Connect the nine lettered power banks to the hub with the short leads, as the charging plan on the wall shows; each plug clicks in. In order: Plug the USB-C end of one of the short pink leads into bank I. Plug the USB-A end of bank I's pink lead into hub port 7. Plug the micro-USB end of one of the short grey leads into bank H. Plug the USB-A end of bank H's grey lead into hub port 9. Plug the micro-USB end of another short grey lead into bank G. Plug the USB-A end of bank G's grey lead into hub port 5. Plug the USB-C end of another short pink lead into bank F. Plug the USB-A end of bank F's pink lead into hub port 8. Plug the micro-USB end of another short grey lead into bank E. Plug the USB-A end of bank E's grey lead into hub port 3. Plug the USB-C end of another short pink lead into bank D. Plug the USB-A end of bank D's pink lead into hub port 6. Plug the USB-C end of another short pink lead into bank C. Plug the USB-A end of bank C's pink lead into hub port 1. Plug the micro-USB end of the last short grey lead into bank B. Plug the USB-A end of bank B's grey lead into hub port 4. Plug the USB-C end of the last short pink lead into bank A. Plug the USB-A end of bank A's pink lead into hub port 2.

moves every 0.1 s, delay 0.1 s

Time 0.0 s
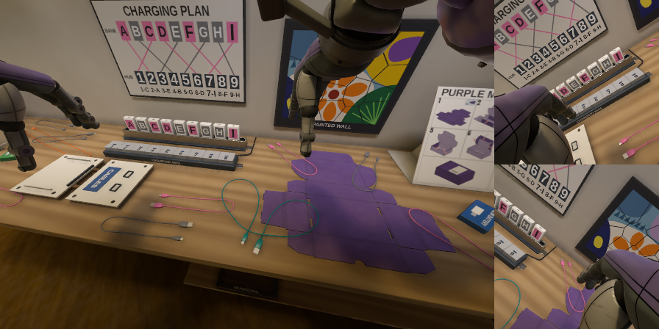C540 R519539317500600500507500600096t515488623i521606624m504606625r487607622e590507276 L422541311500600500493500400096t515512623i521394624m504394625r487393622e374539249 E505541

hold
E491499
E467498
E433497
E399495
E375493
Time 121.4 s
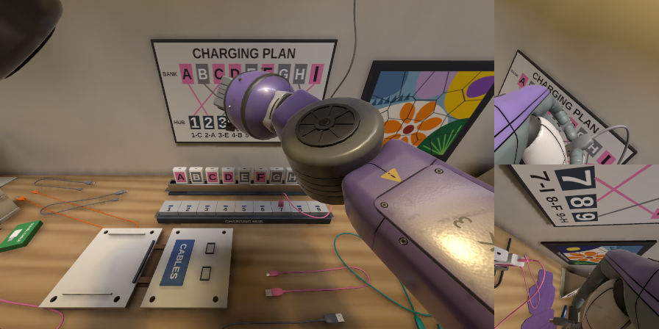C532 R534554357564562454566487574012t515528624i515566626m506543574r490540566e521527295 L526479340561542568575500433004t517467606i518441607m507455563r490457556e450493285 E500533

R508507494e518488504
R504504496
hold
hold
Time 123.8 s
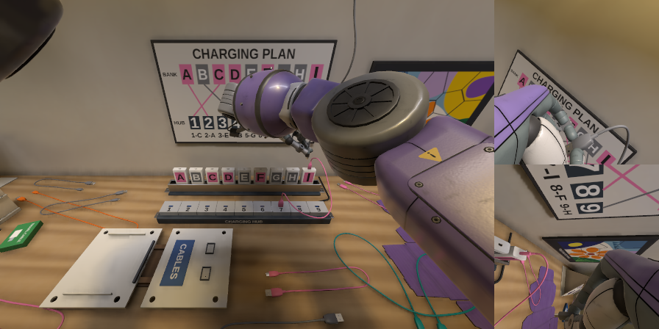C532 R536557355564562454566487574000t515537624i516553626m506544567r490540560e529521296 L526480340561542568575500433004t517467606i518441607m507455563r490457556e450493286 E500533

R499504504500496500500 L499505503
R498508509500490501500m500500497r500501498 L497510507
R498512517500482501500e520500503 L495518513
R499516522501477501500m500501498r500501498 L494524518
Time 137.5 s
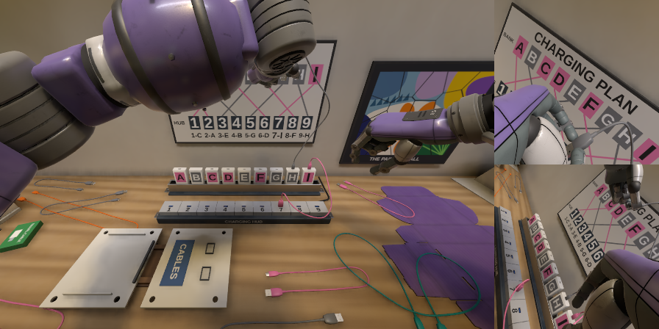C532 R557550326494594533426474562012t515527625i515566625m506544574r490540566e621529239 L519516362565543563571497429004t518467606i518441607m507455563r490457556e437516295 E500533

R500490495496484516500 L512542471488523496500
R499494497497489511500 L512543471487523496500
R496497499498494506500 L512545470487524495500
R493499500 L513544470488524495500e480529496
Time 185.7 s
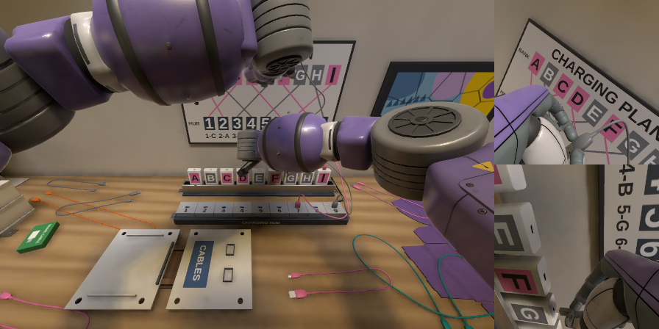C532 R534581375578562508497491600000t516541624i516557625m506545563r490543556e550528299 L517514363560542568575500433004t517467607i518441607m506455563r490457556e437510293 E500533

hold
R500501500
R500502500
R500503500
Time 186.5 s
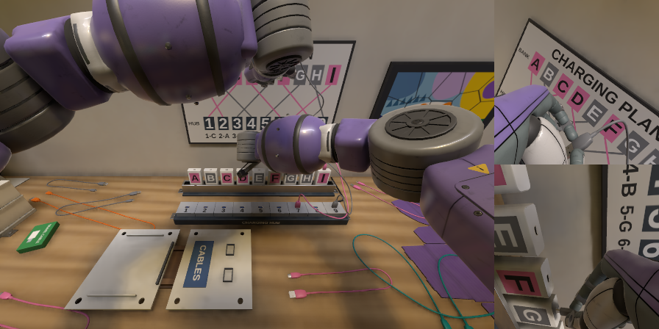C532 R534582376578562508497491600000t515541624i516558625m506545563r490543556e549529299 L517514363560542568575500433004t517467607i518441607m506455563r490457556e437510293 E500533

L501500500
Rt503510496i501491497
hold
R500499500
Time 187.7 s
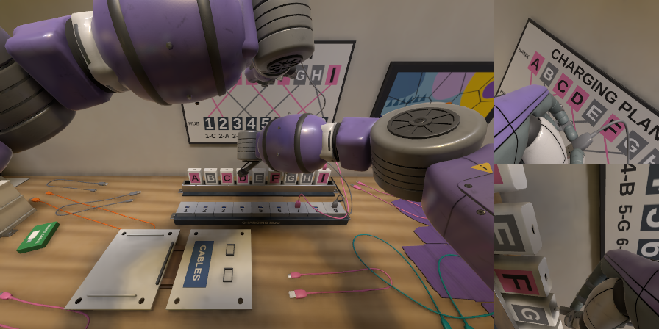C532 R534581375578562508497491600000t517541624i516558625m506545563r490543556e550529299 L517514363560542568575500433004t517467607i518441607m506455563r490457556e437510293 E500533

R500503500
hold
hold
hold
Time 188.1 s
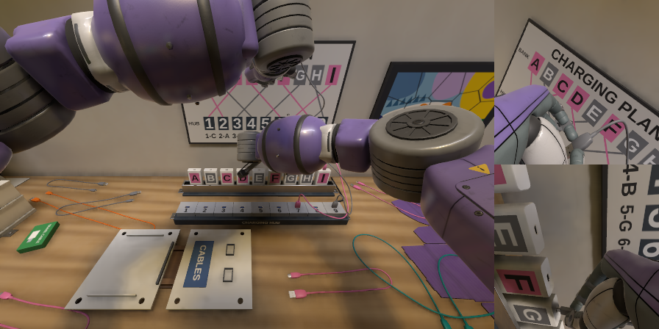C532 R534582376578562508497491600000t516541624i516558625m506545563r490543556e550529299 L517514363560542568575500433004t517467607i518441607m506455563r490457556e437510293 E500533

R500499500
R500498500
R500497500499499500500
R500498500497498500500
R500498500497497499500t500510497
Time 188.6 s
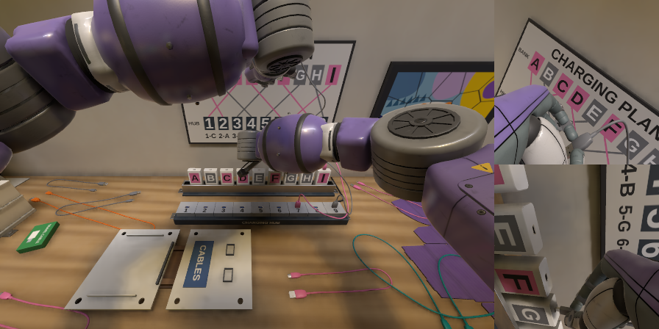C532 R534581375578562508497492600000t517541624i516558625m506545563r490543556e550529299 L517514363560542568575500433004t517467607i518441607m506455563r490457556e437510293 E500533

R500499500497497499500
hold
hold
hold
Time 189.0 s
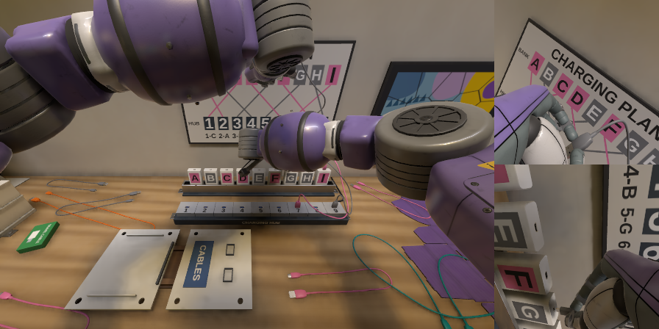C532 R534581375579561508493495600000t516541624i516558625m506545563r490543556e551528299 L517514363560542568575500433004t517467607i518441607m506455563r490457556e437510293 E500533

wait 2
R499500499
hold
R500501500
R500502500
R500503500
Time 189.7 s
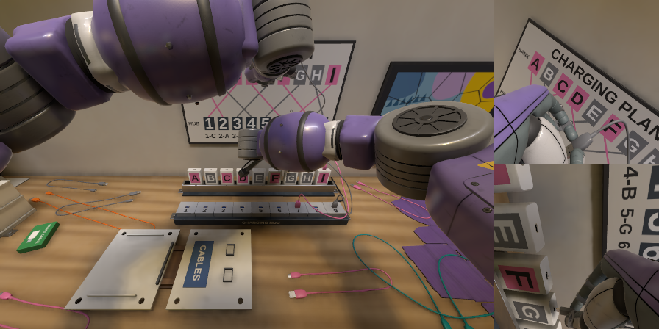C532 R534581375579561508493495600000t516541624i516558625m506545563r490543556e551528299 L517514363560542568575500433004t517467607i518441607m506455563r490457556e437510293 E500533

R500503500
hold
R500502500
hold
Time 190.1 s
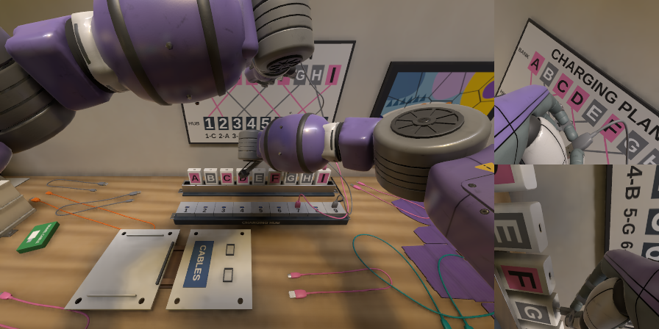C532 R534582375579561508493495600000t516541624i516558625m506545563r490543556e551529299 L517514363560542568575500433004t517467607i518441607m506455563r490457556e437510293 E500533

hold
hold
R500499500
R500497500
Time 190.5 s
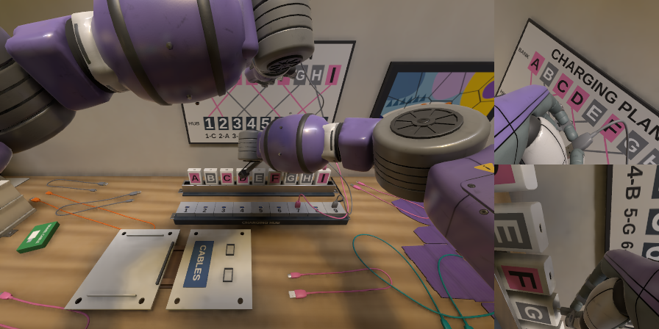C532 R534582375579561508493495600000t515542624i516558625m506545563r490543556e551529299 L517514363560542568575500433004t517467607i518441607m506455563r490457556e437510293 E500533

R501497500
hold
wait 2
R500501500
hold
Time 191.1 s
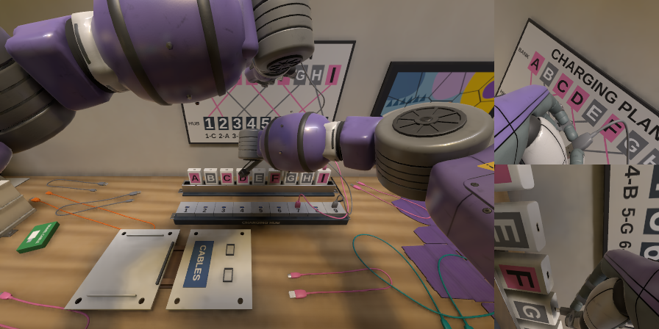C532 R534581375579561508493495600000t515541624i516558625m506545563r490543556e551529299 L517514363560542568575500433004t517467607i518441607m506455563r490457556e437510293 E500533

R500502500
R500502500
R500502500
hold
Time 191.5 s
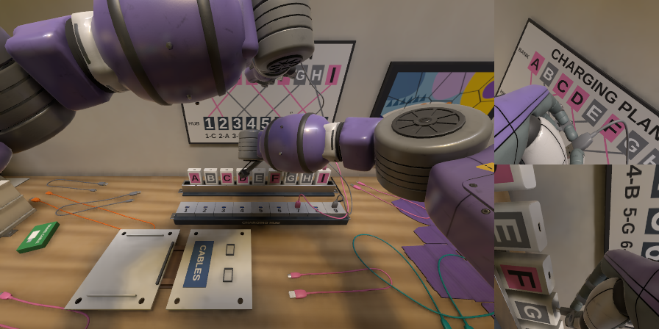C532 R534582375579561508493495600000t515541624i516558625m506545563r490543556e551529299 L517514363560542568575500433004t517467607i518441607m506455563r490457556e437510293 E500533

R500501500
hold
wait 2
R500499500
R500497500
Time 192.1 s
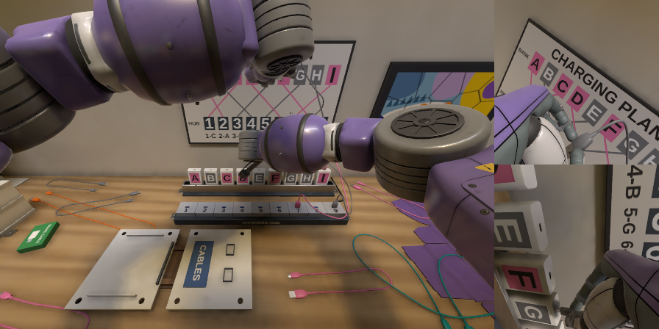C532 R534582375579561508493495600000t515542624i516558625m506545563r490543556e551529299 L517514363560542568575500433004t517467607i518441607m506455563r490457556e437510293 E500533

hold
R500498501
hold
hold
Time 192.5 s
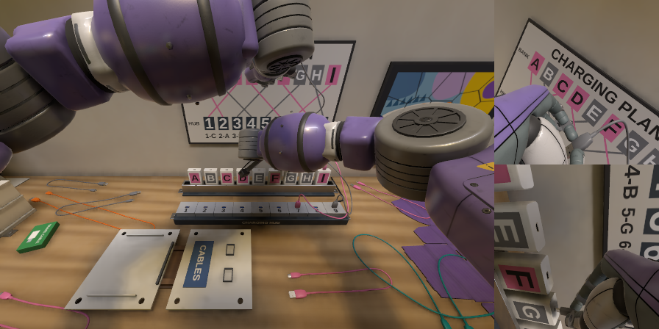C532 R534581375579561508493495600000t515541624i516558625m506545563r490543556e551529299 L517514363560542568575500433004t517467607i518441607m506455563r490457556e437510293 E500533

R500501500
R500502500
R500503500
hold
R500502500
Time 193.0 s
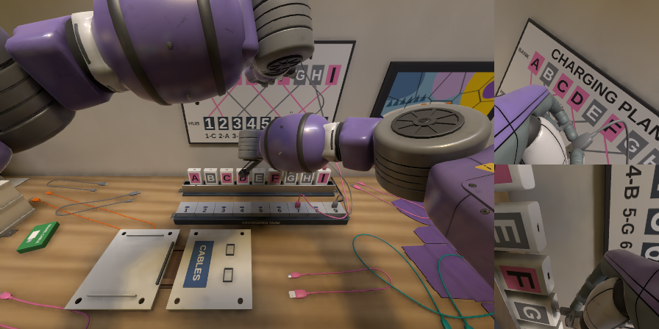C532 R534581376579561508493495600000t515541624i516558625m506545563r490543556e551529299 L517514363560542568575500433004t517467607i518441607m506455563r490457556e437510293 E500533

hold
hold
hold
R501499500500500507500e507493499
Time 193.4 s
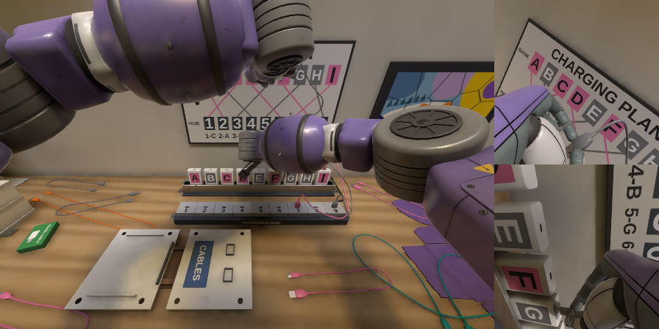C532 R534582376579561508493495600000t515541624i516558625m506545563r490543556e551529299 L517514363560542568575500433004t517467607i518441607m506455563r490457556e437510293 E500533

R501498500500500514500
R502497500500500517500
R502499500500500517500 L500500500
R502499500500500517500
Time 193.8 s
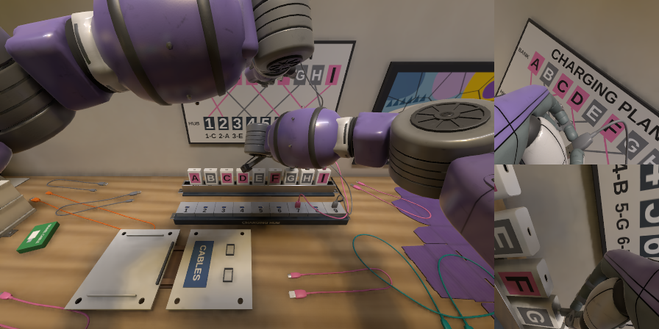C532 R534582375568572508494494600000t515541624i516558625m506545563r490543556e556527298 L517514363560542568575500433004t517467607i518441607m506455563r490457556e437510293 E500533

R502499500500500517500
R502498500500499517500
R502498500500500516500
R501498500500500511500
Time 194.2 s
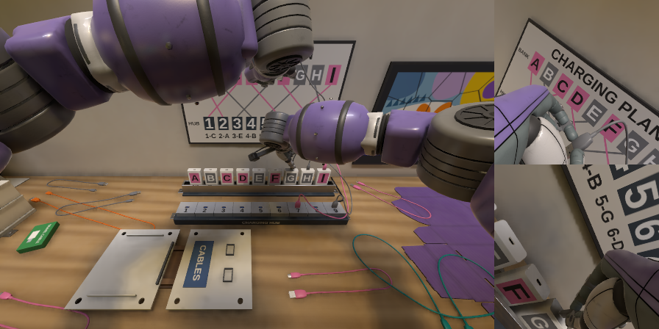C532 R534582375549587508495493600000t515541624i516558625m506545563r490543556e566527296 L517514363560542568575500433004t517467607i518441607m506455563r490457556e437510293 E500533

hold
R499500500
hold
Rt501514494i502487495
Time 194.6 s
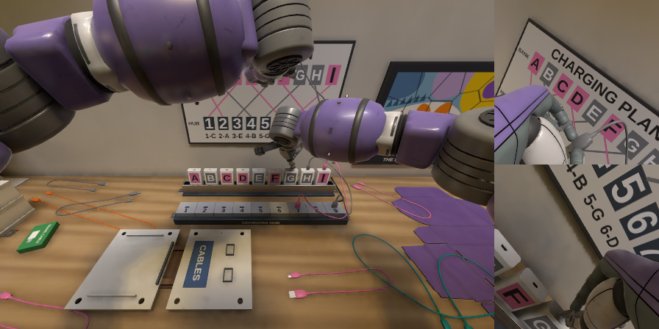C532 R534582375541591508496493600000t515541624i516558625m506545563r490543556e570528295 L517514363560542568575500433004t517467607i518441607m506455563r490457556e437510293 E500533

R500501500t503523489i504478490m500500501r500500501
R500502499501501500500t504529485i505472486
R499504499504504500500i505472486 Lt502491496i502509494
R499507498506507500500m500500499
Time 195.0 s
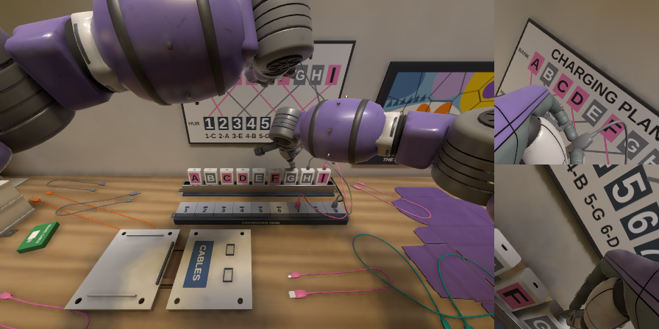C532 R534582375541591508496492600000t515543623i517558625m506545564r490543556e570528295 L517514363560542568575500433004t517467607i518441607m506455563r490457556e437510293 E500533

R498508498507509500500r500500499
R499509498506510499500e491503503
R499511499505510499500e488503504
R499512499504510499500
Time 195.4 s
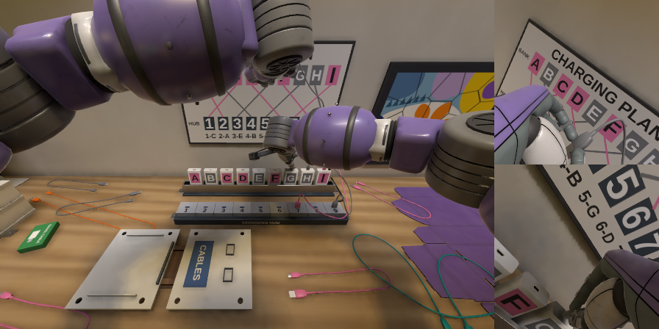C532 R534583375542590513508483598000t512544623i517558625m506545563r490543556e568529296 L517514363560542568575500433004t518467606i518441607m506455563r490457556e437510293 E500533

R500513498504510499500
R500513498503510499500
R500514498502509499500
R501514499502508499500
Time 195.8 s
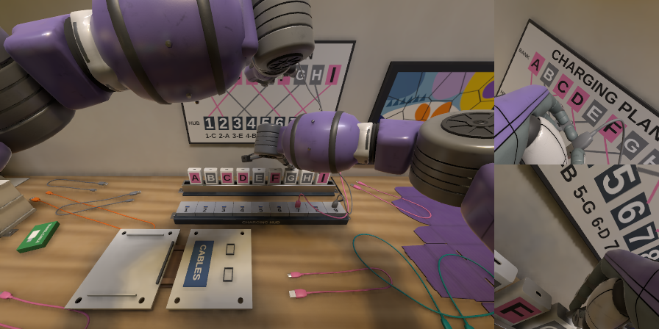C532 R533584375545588513521475594000t509547621i517559625m506545563r490543556e563530297 L517514363560542568575500434004t518467606i518441607m506455563r490457556e437509293 E500533

R502513499501506499500t510522489
R502512499499502500500
R503506499495492501500
R503501499492483501500
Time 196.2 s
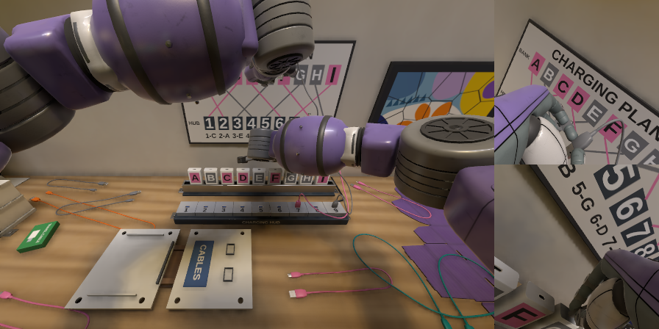C532 R533585375547587513528471592000t507549620i517559625m506545563r490543556e559531298 L517514363560542568575500434004t518467606i518441607m506455563r490457556e437510293 E500533

R503500500493486501500
R502501500497494501500
hold
hold
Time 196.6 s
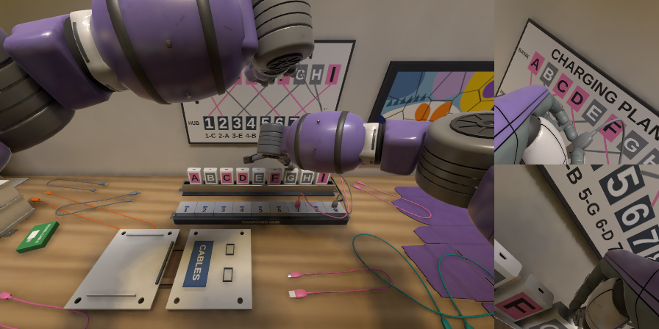C532 R533584375544588514513478597000t508548621i517559626m506545563r490543556e565530296 L517514363560542568575500433004t518467606i518441607m506455563r490457556e437509293 E500533

hold
R501500500497497500500t510519491i504473487
R500499499496495500500t509515494i503477490
R500499499497495501500t508509497i502482493m500500502r500499502
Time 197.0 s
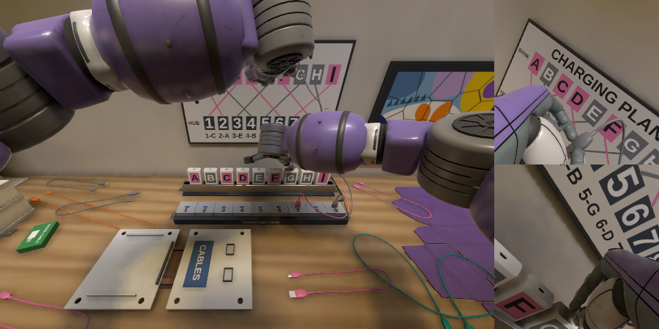C532 R533584375544589515513478597000t508548621i517559626m506545563r490543556e566530296 L517514363560542568575500433004t518467606i518441607m506455563r490457556e437509293 E500533

R500499499t507496501i501493498m500499504r500499505
Rt506488503i500501500m500499510r500497509
Rt506487503m500499506r500498509
Rt503488502i499501500r500499507
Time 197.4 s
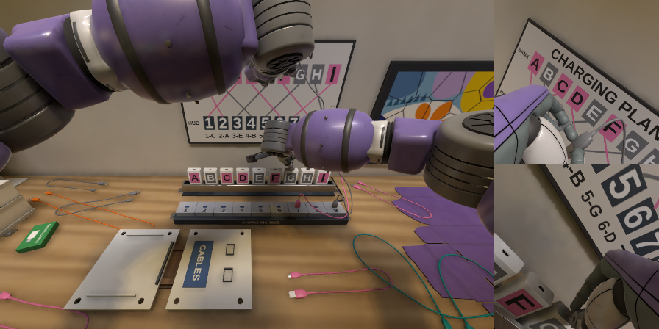C532 R533584375543589514508481598000t513542623i516560626m506544567r490541560e568529296 L517514363560542568575500433004t518467606i518441607m506455563r490457556e437509293 E500533

Rt501495500m500500502r500500505
Ri500499499
Ri500500499m500500502
R499498500500500499500t500495500i500504499m500500502
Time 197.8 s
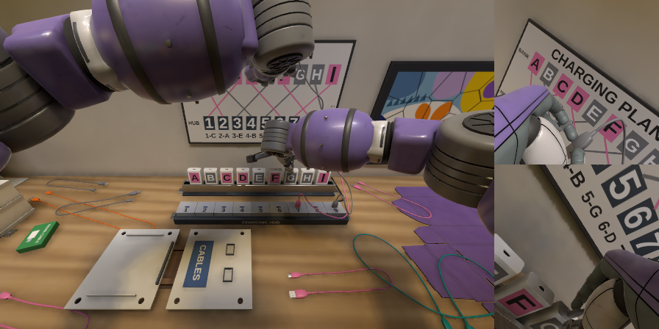C532 R533584374543589514508481598006t515532625i515562626m506543571r490540568e568529296 L517514363560542568575500433004t518467606i518441607m506455563r490457556e437509293 E500533

R498495500499500497500i500505499m500500502
R495492500498500492500t500496500r499500499
R493492501496500487500i500502500r500500498e476490504
R491492501495499482500e469492505
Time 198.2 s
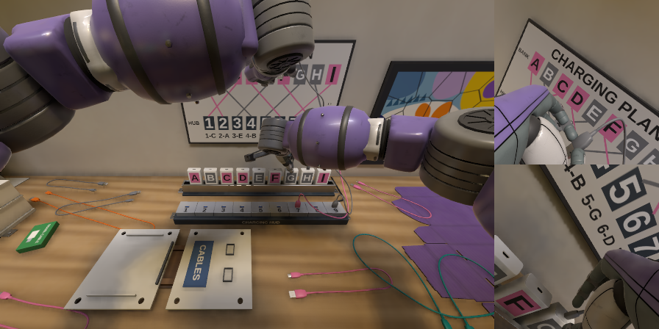C532 R532582374547587512507482598013t515527624i515566625m506543574r490540568e565528296 L517514363560542568575500434004t518467606i518441607m506455563r490457556e437509293 E500533

R492492502495498479500e466496505
R494495501495499482500i500499501r500500499
R496495502497499488500
R498499500498499493500
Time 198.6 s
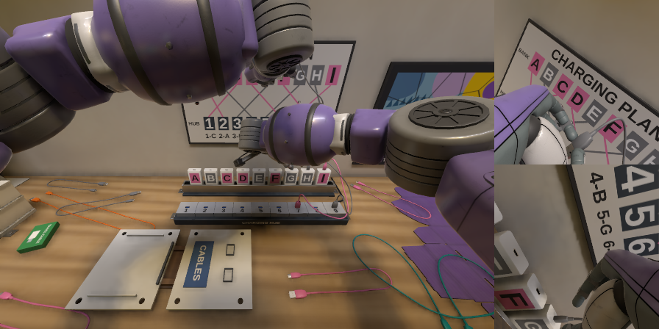C532 R530579375568573508501488599013t515527624i515567625m506543574r490540566e552527298 L517514363560542568575500434004t518467606i518441607m506455563r490457556e437510293 E500533

hold
R500500500
hold
R500500499 Lt500491496i502509495
R498495495
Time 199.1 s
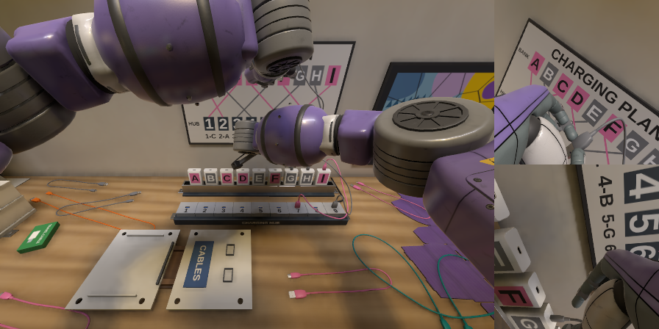C532 R530578375572569507500490599013t515527624i516566626m506543574r490540566e550527299 L517514363560542568575500433004t518467606i518441607m506455563r490457556e437510293 E500533

R497489488
R496483476 Lt500492497i501508496
R500478466
R510477459500497500500e534474489
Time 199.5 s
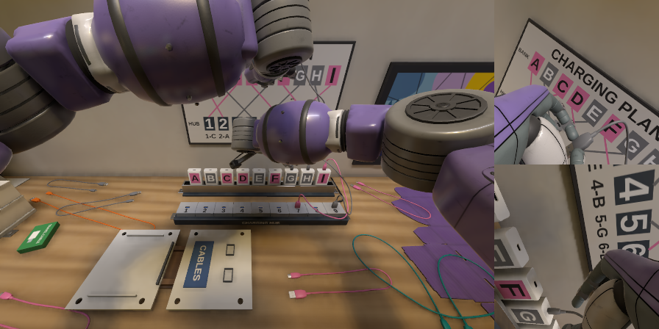C532 R529575370572569508500489599013t515527624i516566626m506543574r490540566e553524298 L517514363560542568575500433004t518467606i519441607m506455563r490457556e437510293 E500533

R523480458500493500500e545474484
R537483458500489500500
R547485459499487500500
R551488460499486500500
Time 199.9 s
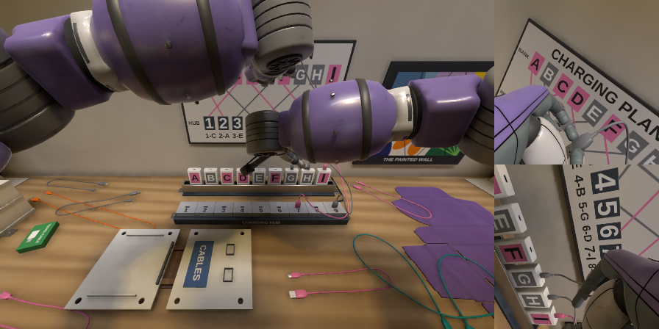C532 R534566356571569514492488599013t515527624i516566626m506543574r490540566e571514291 L517514363560542568575500433004t517467607i519441608m506455563r490457556e437509293 E500533

R550488461499485500500
R543488465498484503500
R533488470497483507500e560519441
R518488478495482513500e547523445
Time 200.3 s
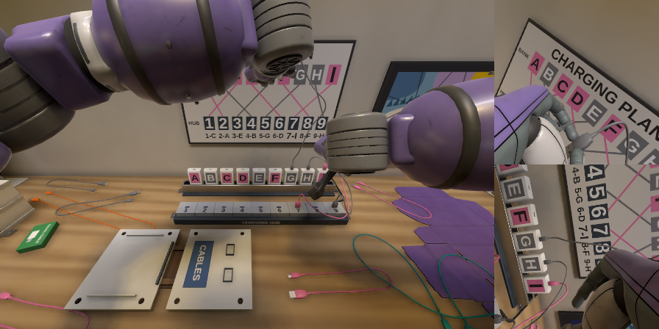C532 R556561339565570530469489594013t515527624i516566626m506543574r490540566e600513272 L517514363560542568575500433004t517467607i519441608m506455563r490457556e437510293 E500533

R508488485494480517500e536525450
R502486489493479519500e526520456
R500487490493479519500e519517462
R500488491493479520500
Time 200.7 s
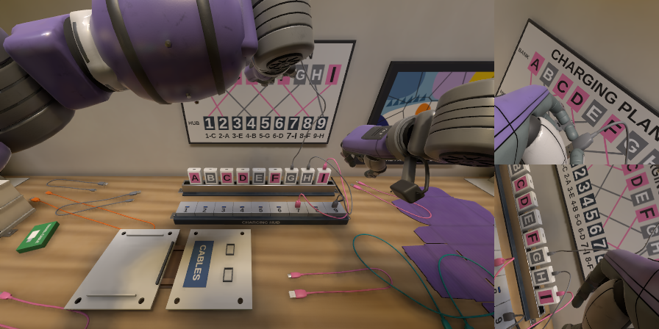C532 R559556332539584538446487583013t515527624i516566626m506543574r490540566e616523251 L517514363560542568575500433004t517467607i519441608m506455563r490457556e437509293 E500533

R500488491493479521500 L500501499
R500487491493479521500 L502507495498504499500
R500488492493479520500 L505515489496510498500
R500489493493479520500 L508527482493517497500
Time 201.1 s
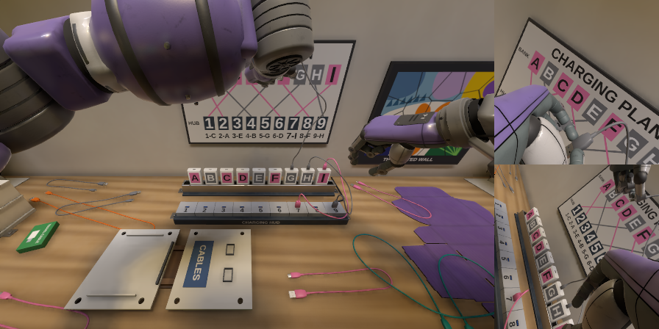C532 R558552327503593535429477567013t515527624i516566626m506543574r490540566e621528240 L517515362562542566573499432004t517467607i519441608m506455563r490457556e436510293 E500533

R499490494494480520500 L510537476491522497500e473522500
R499491495495484517500 L512542472490525496500e469525498
R499494496496489511500 L513542471490526496500e473528498
R497497498498494506500 L514543470489527495500e476529497
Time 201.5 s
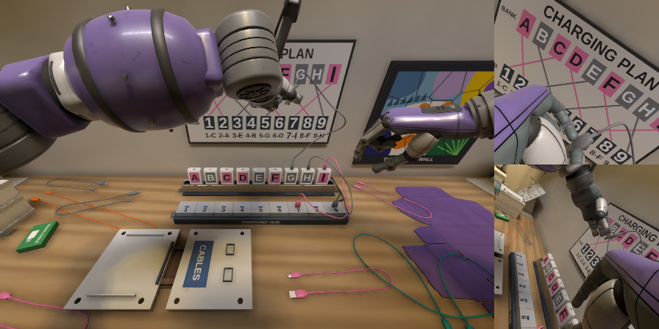C532 R556547324473593525421464550013t515527624i516566626m506543574r490540566e622530239 L521526354577545546556490418004t517467607i519441608m506455563r490457556e426518293 E500533

R493499500499498502500 L515544471489527495500e480529497
R488501500 L515544471490526496500e487527498
R483501500 L515544471490526496500e490526498
R481500500 L515544471489527496500
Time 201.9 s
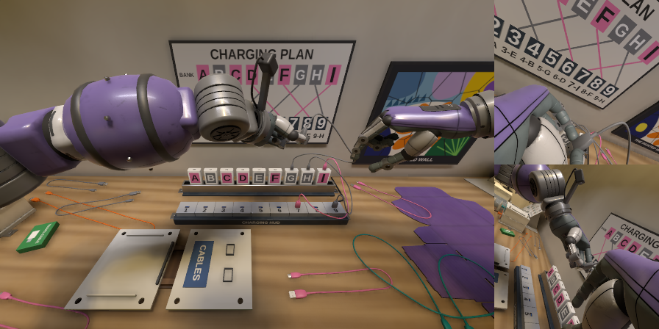C532 R553546323465591521421459545013t515527624i516566626m506543574r490540566e621530240 L529546339590543503517472405004t517467607i519441608m506455563r490457556e418530292 E500533

R481499501 L514541474490525496500
R481500500 L512534479492520496500
R482500500 L509523485495514497500
R486500500 L505512492497507498500
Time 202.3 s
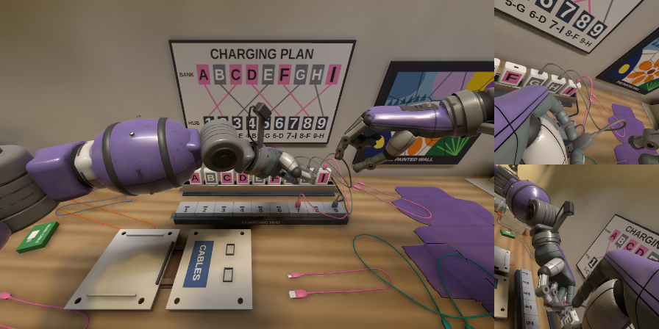C532 R546546323465591520421459545013t515527624i516566626m506543574r490540566e620529243 L534561328588537470486460409004t517467607i519441608m506455563r490457556e418540292 E500533

R490500500 L502504497499503499500t502493497
R495500500 L500500500
hold
hold
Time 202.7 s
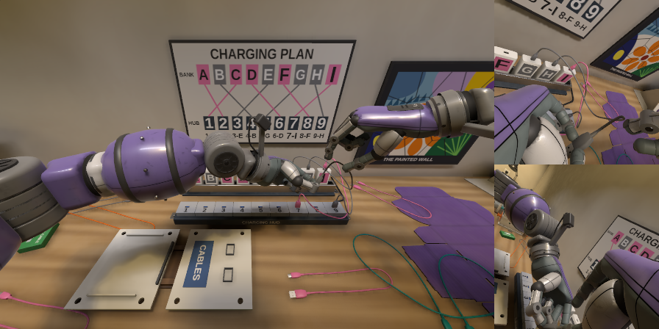C532 R541546323465591520421459545013t515527624i516566626m506543574r490540566e619528245 L535565324586533461477458412004t518467607i519441607m506455563r490457556e419543292 E500533

hold
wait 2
L500501500
hold
hold
